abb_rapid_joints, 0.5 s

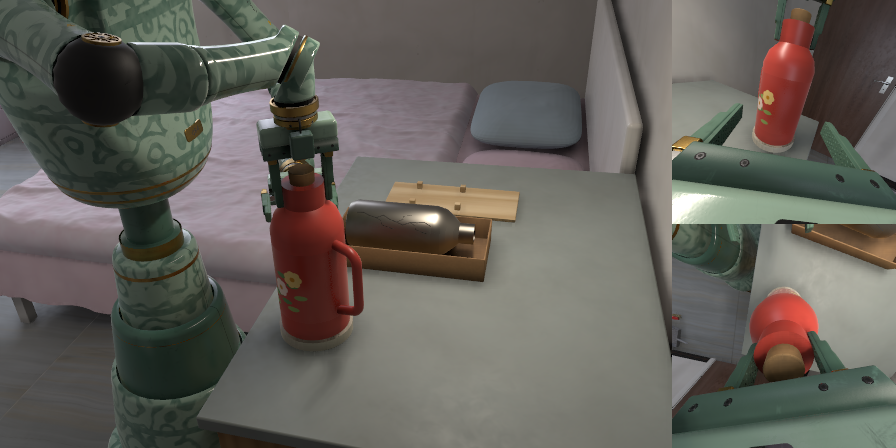R joints 85 38 -98 110 109 -96 163, 401 -147 262, 0 0 -100, 87 50 0, 64. L joints 27 35 -85 89 -135 -34 5, 337 -7 149, 41 -91 -1, -91 -41 -1, 110. Torso joints 481. Base. Camera 736 -975 729, -28 81 -51, 95 29 -7
T_ROB_R: MoveAbsJ [84.9,37.7,-98.5,109.9,109.1,-96.1,162.9], vmax, fine, tool0;
T_ROB_R: g_MoveTo 64.5;
T_ROB_L: MoveAbsJ [26.7,35.0,-84.8,88.6,-135.3,-34.0,5.2], vmax, fine, tool0;
T_ROB_L: g_MoveTo 109.6;
Set_torso [481.2];
Set_base [0.0,0.0,0.0];

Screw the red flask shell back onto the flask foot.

T_ROB_R: MoveAbsJ [84.8,38.0,-98.4,111.0,108.1,-95.6,164.7], vmax, fine, tool0;
T_ROB_R: g_MoveTo 79.5;
T_ROB_L: MoveAbsJ [26.7,35.0,-84.8,88.8,-135.3,-33.9,5.1], vmax, fine, tool0;
